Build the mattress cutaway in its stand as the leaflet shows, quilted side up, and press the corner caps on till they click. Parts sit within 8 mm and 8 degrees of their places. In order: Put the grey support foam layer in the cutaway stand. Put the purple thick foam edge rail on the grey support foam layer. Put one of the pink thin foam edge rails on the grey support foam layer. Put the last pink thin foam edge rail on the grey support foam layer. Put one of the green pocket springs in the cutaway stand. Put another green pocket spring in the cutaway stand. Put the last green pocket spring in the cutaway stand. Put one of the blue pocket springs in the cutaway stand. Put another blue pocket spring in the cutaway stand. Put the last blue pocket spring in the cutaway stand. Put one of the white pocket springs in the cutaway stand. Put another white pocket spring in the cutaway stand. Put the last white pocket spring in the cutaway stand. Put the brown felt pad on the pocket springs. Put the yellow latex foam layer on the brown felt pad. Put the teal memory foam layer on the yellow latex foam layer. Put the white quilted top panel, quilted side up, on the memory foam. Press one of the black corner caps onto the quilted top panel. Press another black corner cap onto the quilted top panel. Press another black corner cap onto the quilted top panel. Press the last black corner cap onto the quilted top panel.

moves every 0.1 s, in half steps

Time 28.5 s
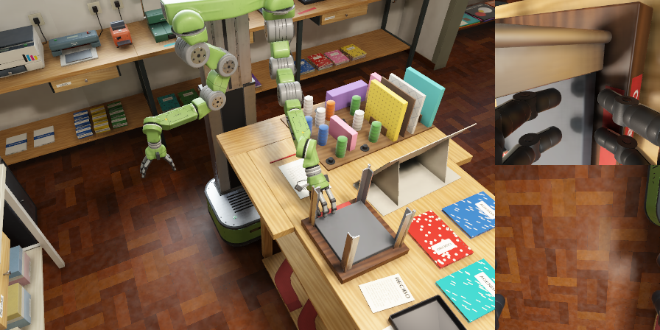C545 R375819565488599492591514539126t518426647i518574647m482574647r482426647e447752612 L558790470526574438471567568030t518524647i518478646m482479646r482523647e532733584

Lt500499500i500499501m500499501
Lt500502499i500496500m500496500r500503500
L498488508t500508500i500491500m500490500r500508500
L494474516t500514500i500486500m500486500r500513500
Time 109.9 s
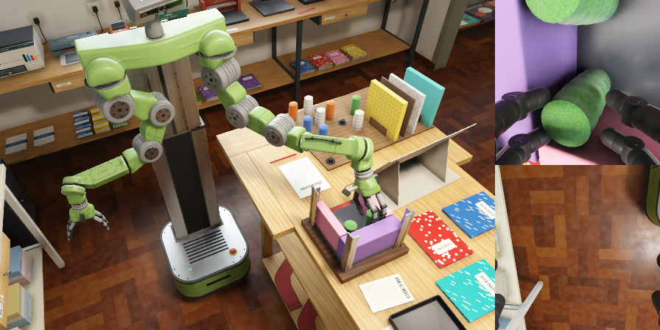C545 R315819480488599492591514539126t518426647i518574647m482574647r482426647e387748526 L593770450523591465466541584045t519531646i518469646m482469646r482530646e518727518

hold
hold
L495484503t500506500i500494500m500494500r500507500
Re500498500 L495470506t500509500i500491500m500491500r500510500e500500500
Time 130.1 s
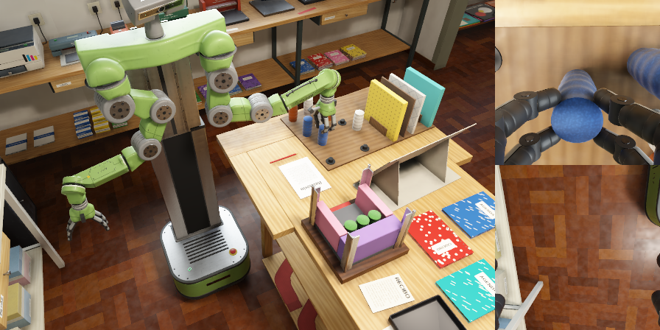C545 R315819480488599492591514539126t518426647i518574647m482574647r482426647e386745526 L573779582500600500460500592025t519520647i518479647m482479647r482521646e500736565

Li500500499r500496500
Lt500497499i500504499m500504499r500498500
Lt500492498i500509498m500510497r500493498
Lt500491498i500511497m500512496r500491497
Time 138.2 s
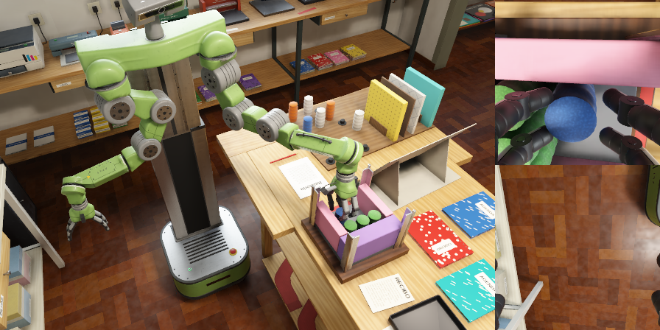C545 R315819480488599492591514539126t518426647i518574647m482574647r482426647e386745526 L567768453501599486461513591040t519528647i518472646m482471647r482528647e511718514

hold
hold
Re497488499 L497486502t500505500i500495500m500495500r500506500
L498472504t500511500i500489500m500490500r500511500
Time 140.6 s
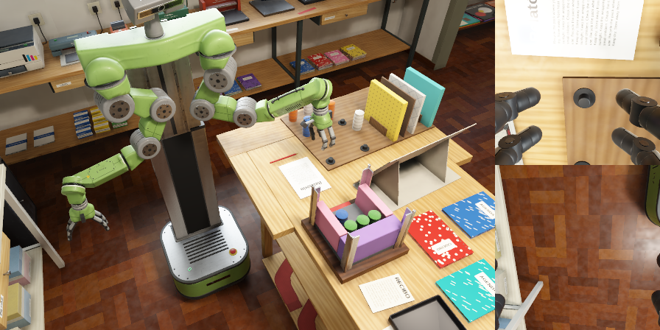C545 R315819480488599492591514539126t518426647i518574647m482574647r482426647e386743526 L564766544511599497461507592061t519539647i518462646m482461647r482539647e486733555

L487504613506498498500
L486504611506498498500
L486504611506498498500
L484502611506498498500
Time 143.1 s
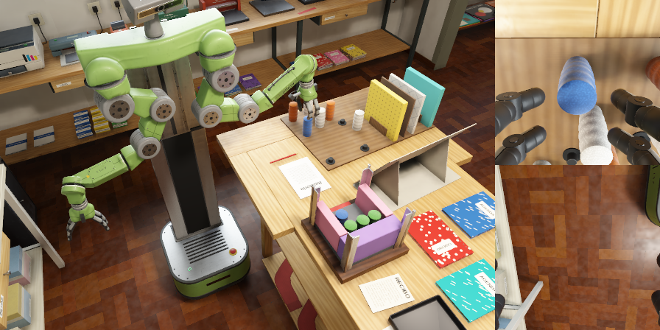C545 R315819480488599492591514539126t518426647i518574647m482574647r482426647e386743526 L556770599509600504460500591052t519534647i518466647m482465647r482534647e486736567

L506540501493502515500t500495500i500505500m500505500r500495500
Re500498500 L503538501495500511500t500495500i500505500m500505500r500495500e517520508
Re500496500 L500530500t500495500i500505500m500506500r500495500e509522503
L499522498t500495500i500505500m500506500r500494500e499512498
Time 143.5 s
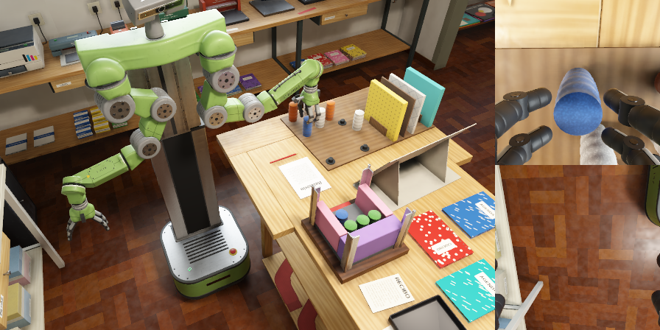C545 R315819480488599492591514539126t518426647i518574647m482574647r482426647e386743526 L557778599500600500460500592040t519528647i518471647m482471647r482529647e490738569

L497512499t500495500i500505500m500506500r500494500e496504498
Lt500495500i500505500m500506500r500494500
Lt500495500i500505500m500506500r500494500
Lt500495500i500505500m500506500r500494500
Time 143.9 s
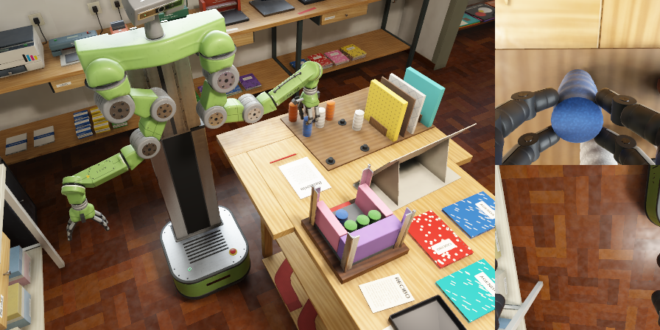C545 R315819480488599492591514539126t518426647i518574647m482574647r482426647e386743526 L557779599500600500460500592028t519521647i518477647m482478647r482522647e490738568

Lt500499500i500505500m500501500r500494500
Lt500497499i500503499m500504499r500497499
Lt500494498i500507498m500510497r500492497
Lt500490497i500512496m500515495r500488495
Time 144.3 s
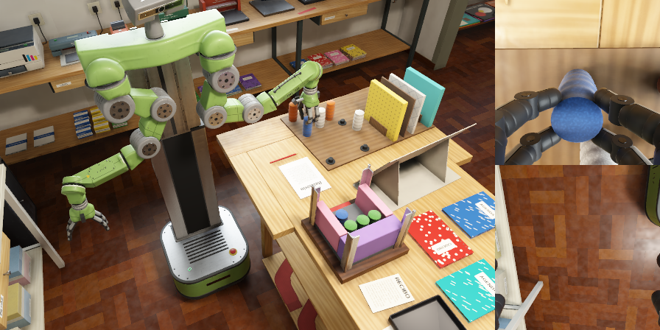C545 R315819480488599492591514539126t518426647i518574647m482574647r482426647e386743526 L557779599500600500460500592025t519520647i518479647m482480647r482519647e490738568

Lt499490496i500514495m500515494r500487495
hold
L497496499
L497486499t500491497i500512496
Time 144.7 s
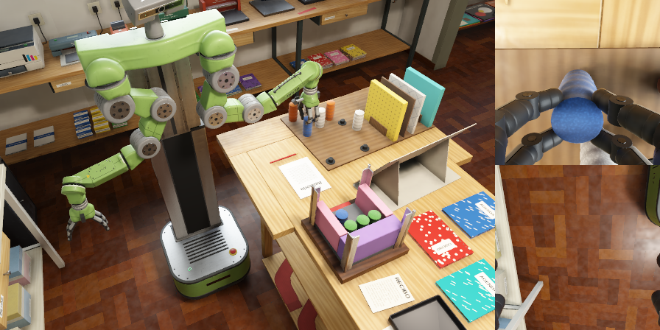C545 R315819480488599492591514539126t518426647i518574647m482574647r482426647e386743526 L557779599500600500460500592023t519519646i518480646m482481646r482519646e490738568

L499478498
L504474488
L510476469
L521476442499500498500
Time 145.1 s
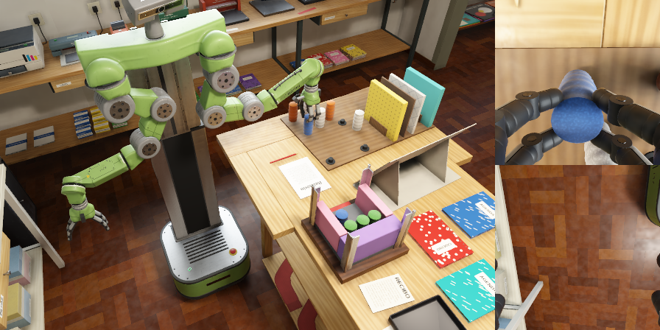C545 R315819480488599492591514539126t518426647i518574647m482574647r482426647e386743526 L558775596500600500460500592023t519519646i518480646m482481646r482519646e490735568

L528478420
L532478405498502497500
L535480399496502498500
L534478394
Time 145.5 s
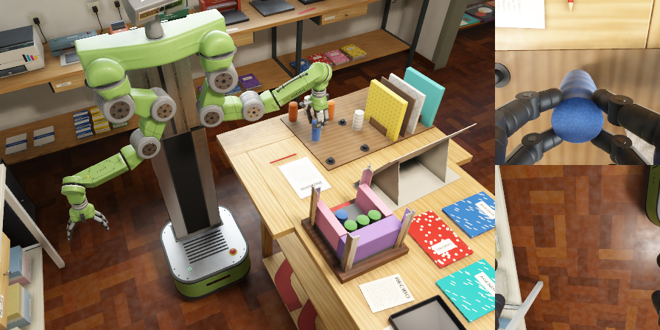C545 R315819480488599492591514539126t518426647i518574647m482574647r482426647e386743526 L565770578502600499461502592023t519519646i518480646m482481646r482519646e492731563

L533476395496500498500
L530476395
L527474394495500496500
L523472395
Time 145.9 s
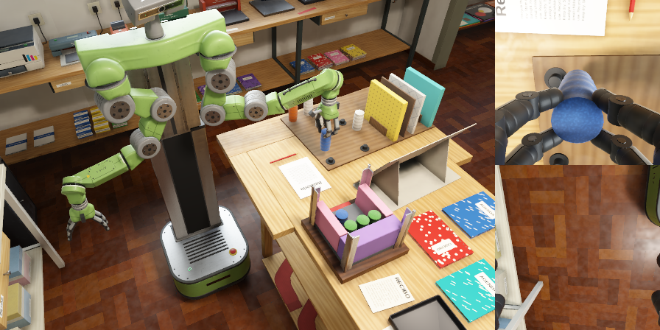C545 R315819480488599492591514539126t518426647i518574647m482574647r482426647e386743526 L571766556503600497461504592023t519519646i518480646m482481646r482519646e496727557

L520468394
L515466395496502498500
L514464396
L509462397
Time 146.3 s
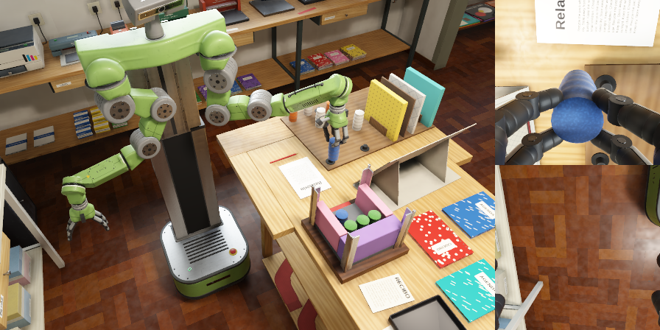C545 R315819480488599492591514539126t518426647i518574647m482574647r482426647e386743526 L575759534504600496461505592023t519519646i518480646m482481646r482519646e501722550

L505458397497500499500
L501456395496500501500
L498456397
L498456397496500498500
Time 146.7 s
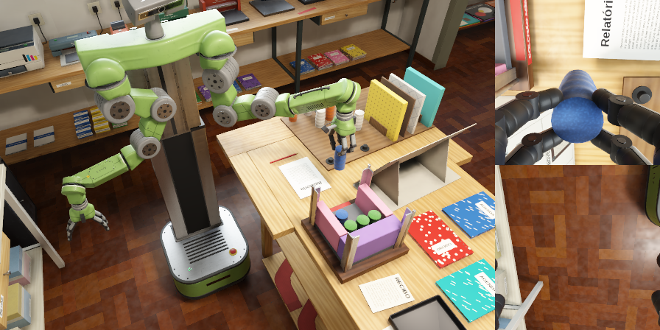C545 R315819480488599492591514539126t518426647i518574647m482574647r482426647e386743526 L577751512503600495461506592023t519519646i518480646m482481646r482519646e506713542

L498456397496500498500
L499458396494500499500m500513496
L502462397496500498500
L508468395495498496500
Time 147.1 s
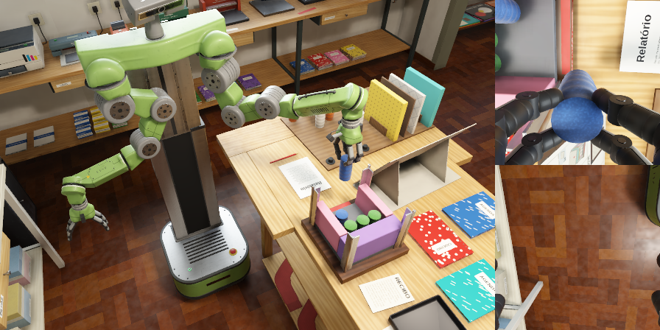C545 R315819480488599492591514539126t518426647i518574647m482574647r482426647e386743526 L577744493504600493461508592023t519519646i518480646m482481646r482519646e511705531

L514476396494498495500
L521488403494498492500
L526496414
L522500436495500493500
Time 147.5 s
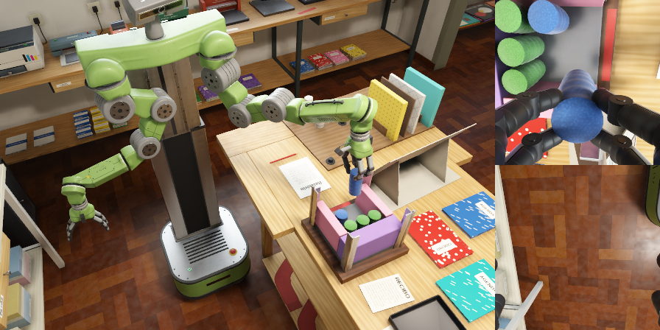C545 R315819480488599492591514539126t518426647i518574647m482574647r482426647e386743526 L581740470507599491460511591023t519519646i518480646m482481647r482519646e517700519

L515500461
L505500487497500495500
hold
L498498504
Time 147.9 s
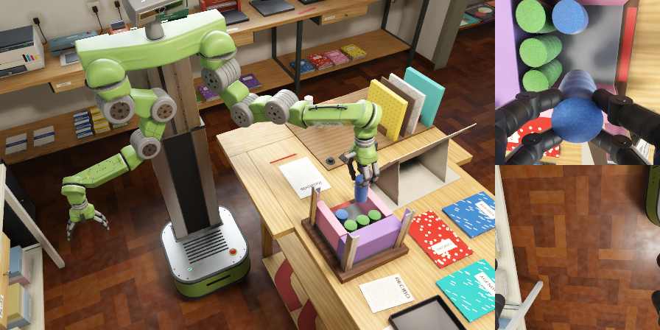C545 R315819480488599492591514539126t518426647i518574647m482574647r482426647e386743526 L584741465509599490461513591023t519519646i518480646m482481647r482519646e519700516

hold
hold
hold
L498508501
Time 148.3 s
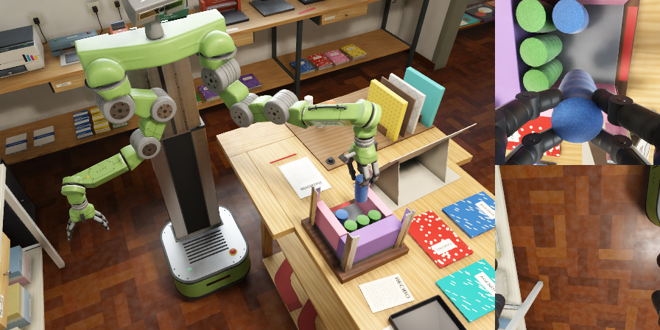C545 R315819480488599492591514539126t518426647i518574647m482574647r482426647e386743526 L584741465509599489461514591023t519519646i518480646m482481647r482519646e519700516

Re500498500 L498522501e502526499
L498546504
L498566504
L499580503499500498500
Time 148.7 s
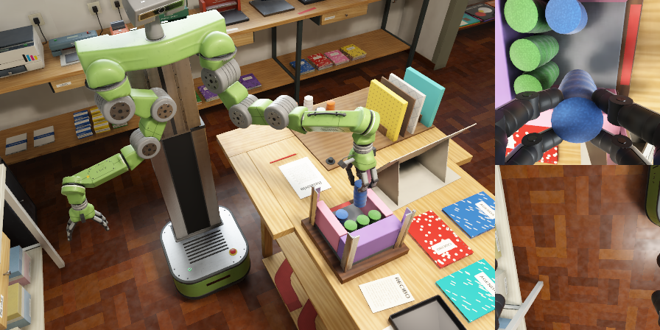C545 R315819480488599492591514539126t518426647i518574647m482574647r482426647e386743526 L584749465509599489461514591023t519519646i518480646m482481647r482519646e518707517

L498582501
L502570499
L505552494
L512534489
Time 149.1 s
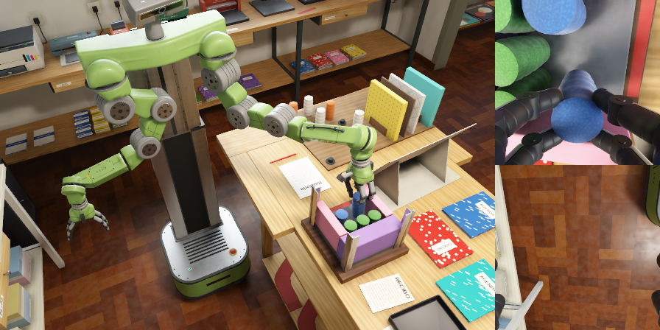C545 R315819480488599492591514539126t518426647i518574647m482574647r482426647e386743526 L585764464510599489461514591023t519519646i518480646m482481647r482519646e518716517

L517524486
L515514487
L509508492
Re500498500 Le504508495
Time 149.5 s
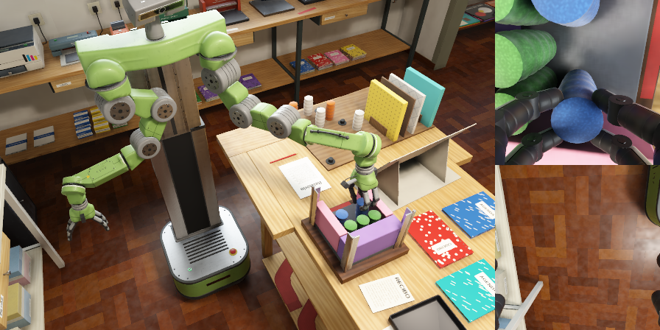C545 R315819480488599492591514539126t518426647i518574647m482574647r482426647e386743526 L588768462510599489461514591023t519519646i518480646m482481647r482519646e521715515

hold
L498498501
hold
hold
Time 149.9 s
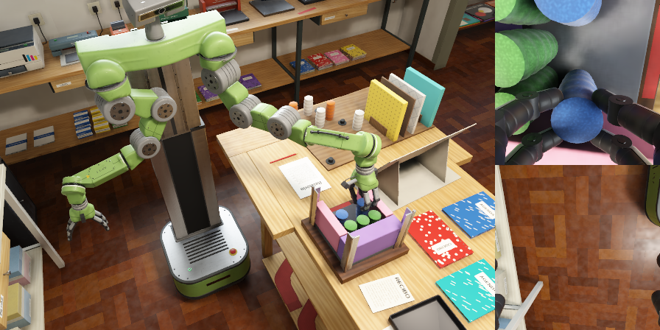C545 R315819480488599492591514539126t518426647i518574647m482574647r482426647e386742526 L588768461510599489461514591023t519519646i518480646m482481647r482519646e521716515

hold
hold
L497498502
L495498503
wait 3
Lt500496499i500507498m500507498r500494498
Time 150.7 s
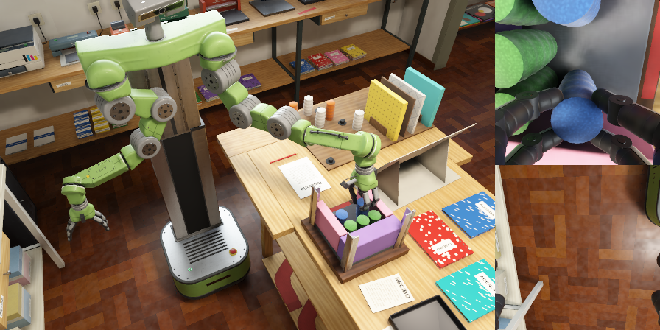C545 R315819480488599492591514539126t518426647i518574647m482574647r482426647e386742526 L588768462510599489461514591024t519520647i518480646m482480647r482520646e521717515

Lt500501500i500501500m500501500r500499500
Li500499500m500499500r500501500
Lt500501500i500498500m500498500r500501500
Lt500502500i500498500m500498500r500502500
Lt500503500i500497500m500497500r500503500
Lt499507500i500493500m500492500r500508500
Li500492500m500492500r500506500
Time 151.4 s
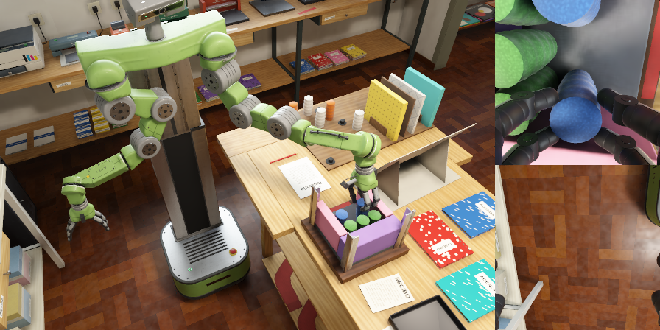C545 R315819480488599492591514539126t518426647i518574647m482574647r482426647e386742526 L588768462510599489461514591033t519524647i518475647m482476647r482524647e521717515

Li500495500m500495500
Lt500501500i500499500m500499500
Li500502500
Lm500501500
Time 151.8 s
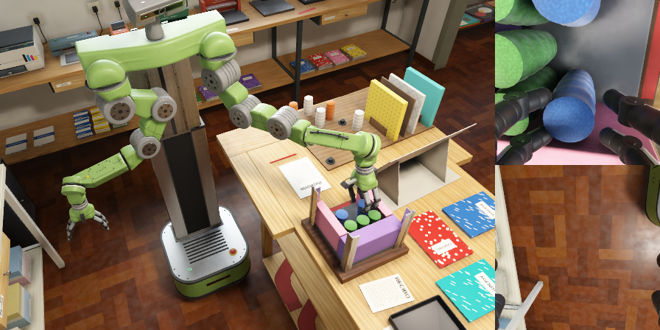C545 R315819480488599492591514539126t518426647i518574647m482574647r482426647e386742526 L588768462510599489461514591041t518528647i518471647m482471647r482528647e521717515

Li500501500
hold
hold
Re497488499 L497484502
L495468503
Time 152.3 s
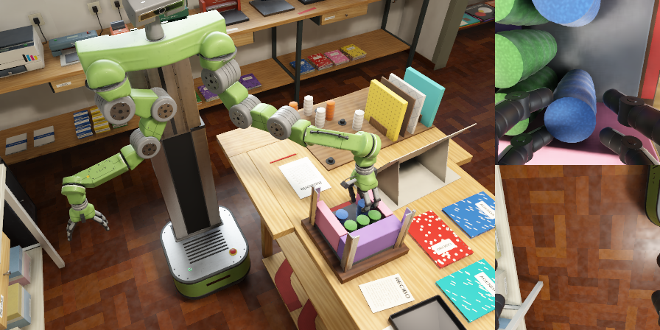C545 R315819480488599492591514539126t518426647i518574647m482574647r482426647e386742526 L588768462510599489461514591040t518528647i518472647m482472647r482528647e521716515

L491440508500496500500
L485424517500492500500
L480408535500488500500
L476412560498484501500
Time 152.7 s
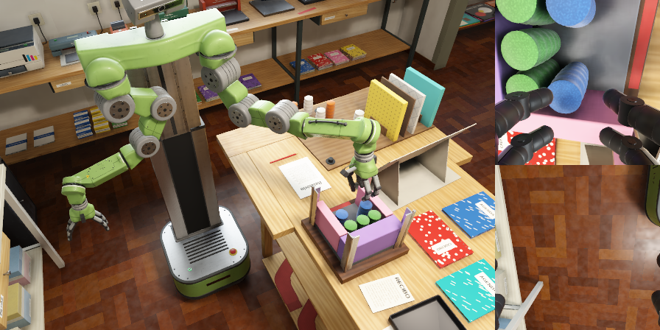C545 R315819480488599492591514539126t518426647i518574647m482574647r482426647e386741526 L586753465511599489456515589040t518528647i518472647m482472647r482528647e519710517

L486422582498484501500
L499440598498484501500
L516462608498486501500
L524480612496486501500
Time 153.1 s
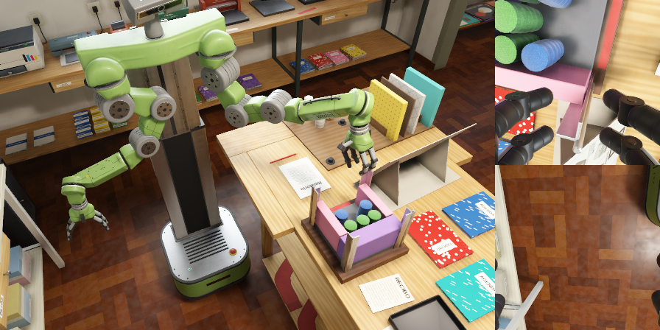C545 R315819480488599492591514539126t518426647i518574647m482574647r482426647e386741526 L585741483513598488447517583040t518528647i518472647m482472647r482528647e515706528

L531502612497486499500
L535520607497486499500
Re500498500 L537534603497486499500e512534545
L537544601497486499500
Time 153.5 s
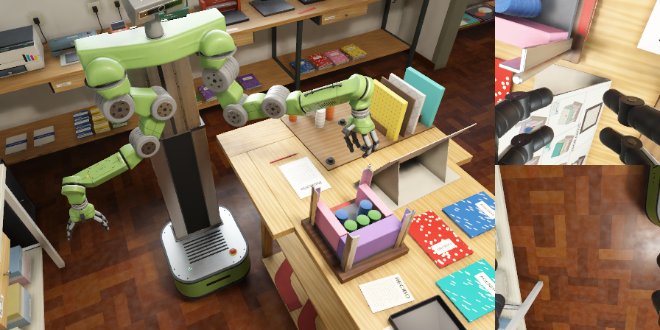C545 R315819480488599492591514539126t518426647i518574647m482574647r482426647e386741526 L593744505515598486439520577040t518528647i518472647m482472647r482528647e516711539

L537554596499486498500
L534556593499486498500
L533554587499488498500
L527550578499488498500
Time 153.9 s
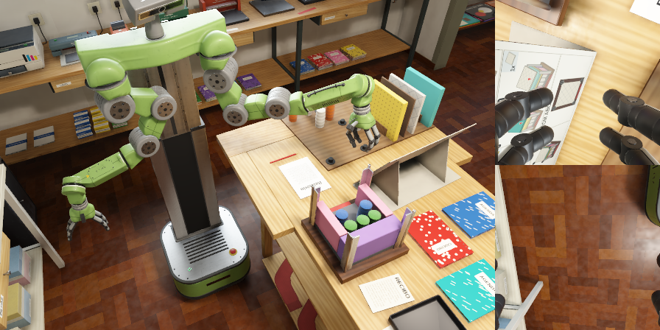C545 R315819480488599492591514539126t518426647i518574647m482574647r482426647e386741526 L601756524516598486432521571040t518528647i518472647m482472647r482528647e518718547

L520536557501492497500
L510522536501494497500
L504508517
L499502506
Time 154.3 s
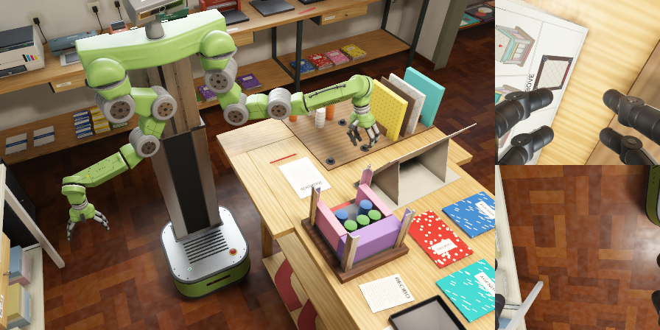C545 R315819480488599492591514539126t518426647i518574647m482574647r482426647e385741526 L604761533517598486429522567040t518528647i518472647m482472647r482528647e519721550

hold
hold
B497501500
B487505500
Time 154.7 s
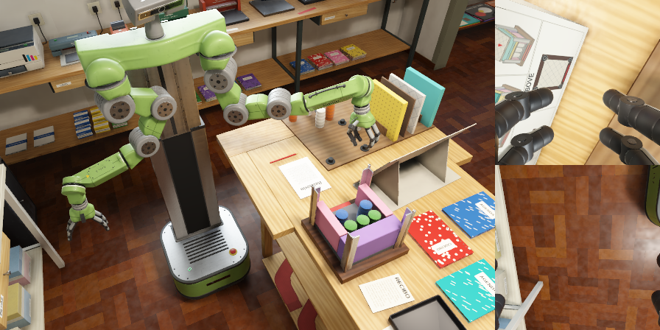C545 R315819480488599492591514539126t518426647i518574647m482574647r482426647e385741526 L604762533518598487429522567040t518528647i518472647m482472647r482528647e519721551

B472511500
B458517500
B449520500
B444522501
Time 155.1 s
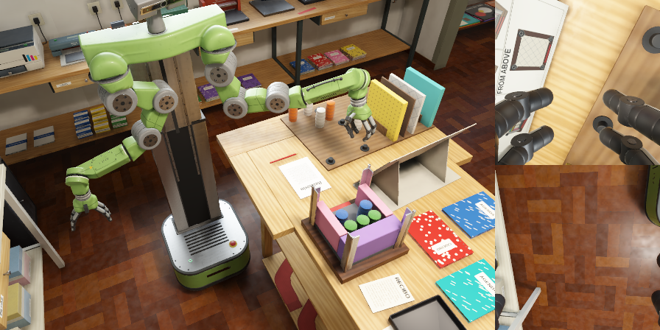C545 R315819496488599493591514539126t518426647i518574647m482574647r482426647e385741542 L603761549518598487429522567040t518528647i518472647m482472647r482528647e518722567

B445522501
B452520500
B463515500
B477509500
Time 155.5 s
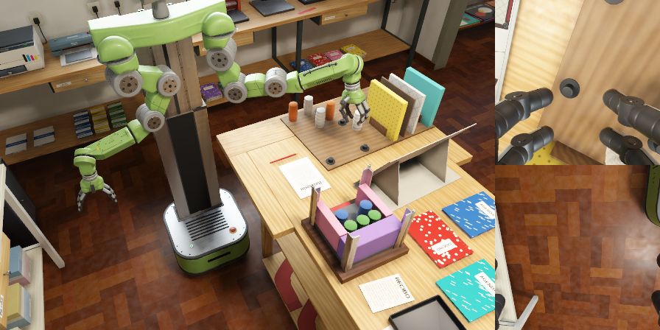C545 R314819519488599491591514539126t518426647i518574647m482574647r482426647e385741564 L603761573518597486429523567040t518528647i518472647m482472647r482528647e518721589

B490505500
B495511500
B492523500
B488536500
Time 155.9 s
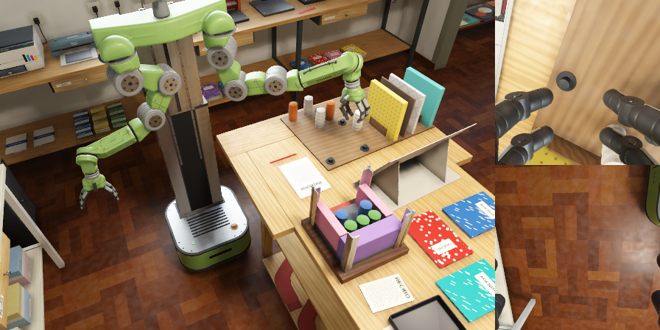C545 R316820522489599493591513539126t518426647i518574647m482574647r482426647e388741569 L605760575518597487430522567040t518528647i518472647m482472647r482528647e521721594

B485543500
B485542500
B487534500
B493519500
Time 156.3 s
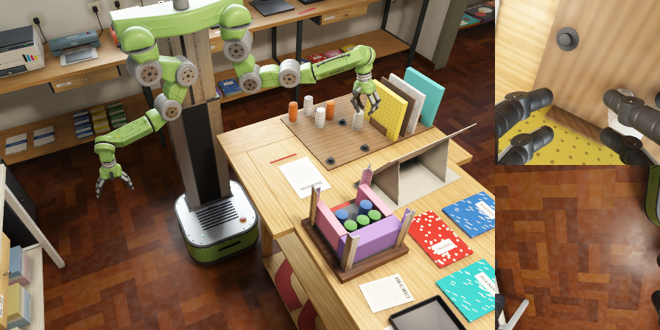C545 R332818537488599491591515539126t518426647i518574647m482574647r482426647e401741581 L620763591517598486429522567040t518528647i518472647m482472647r482528647e534721606

hold
hold
hold
hold
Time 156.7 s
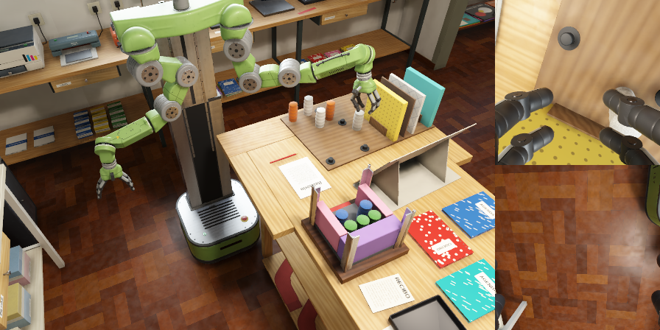C545 R330820535489599493591513539126t518426647i518574647m482574647r482426647e401741582 L618760588518597487430522567040t518528647i518472647m482472647r482528647e534722607

hold
hold
hold
hold
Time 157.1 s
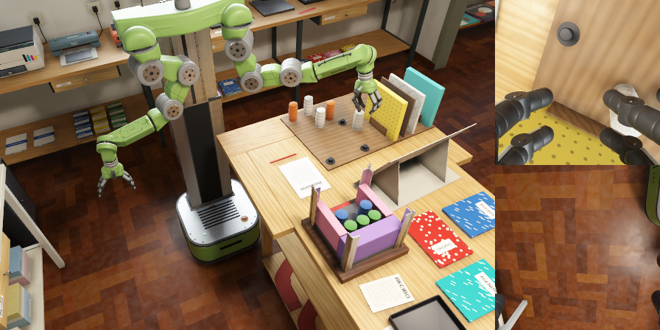C545 R332819537488599492591514539126t518426647i518574647m482574647r482426647e402741582 L621762590517598486429522567040t518528647i518472647m482472647r482528647e535721607

hold
hold
L500490510500498500500t500503500i500497500m500497500r500503500
L504482524t500504500i500496500m500496500r500505500
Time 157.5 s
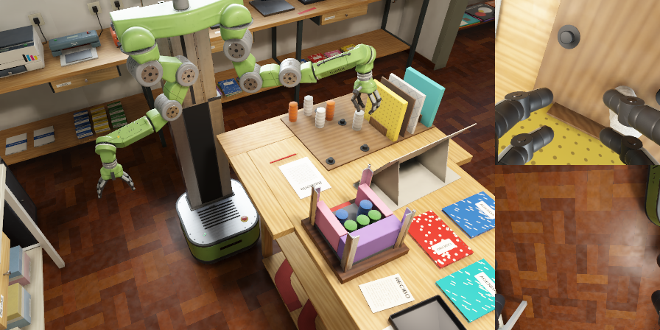C545 R331819536488599492591514539126t518426647i518574647m482574647r482426647e401741582 L620761590518598487429522567041t518529647i518472647m482471647r482528647e535721607

L506464544497494499500i500496500r500504500
L506448559497492499500t500502500
L509436574499490498500
L510432583499488498500
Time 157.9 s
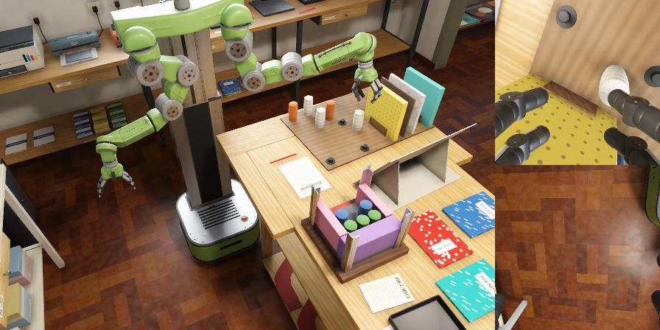C545 R332819536488599492591514539126t518426647i518574647m482574647r482426647e402741582 L622752601519597487426523563048t518532647i518468647m482468647r482532647e537716612

L516440591497486499500
L519452596497486499500
L526470598497488499500
L530484603497486499500
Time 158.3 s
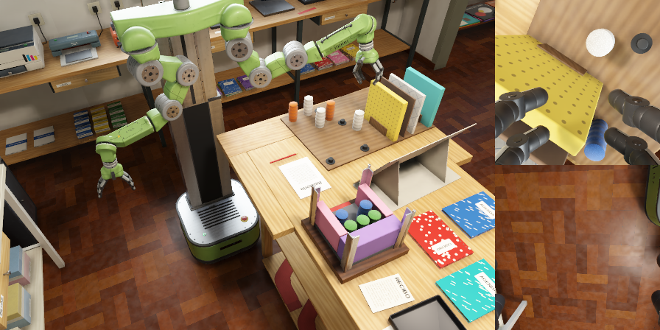C545 R331819536488599492591514539126t518426647i518574647m482574647r482426647e401741582 L626742620520597486420525555048t518532647i518468647m482468647r482532647e541707620

L531498602497486499500
L530510601498486497500
L531528595497486495500
L535544587497484492500
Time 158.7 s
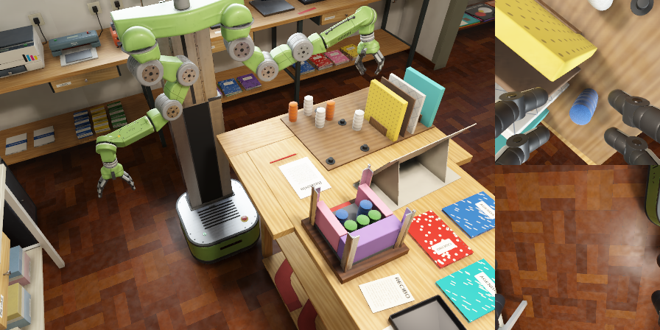C545 R331819536488599492591514539126t518426647i518574647m482574647r482426647e401741582 L633744641522596485415526546049t518532647i518468647m482468647r482532647e547704631

L541564567499484491500
L543580546499486491500
L539586524500488490500
L531582510500490490500
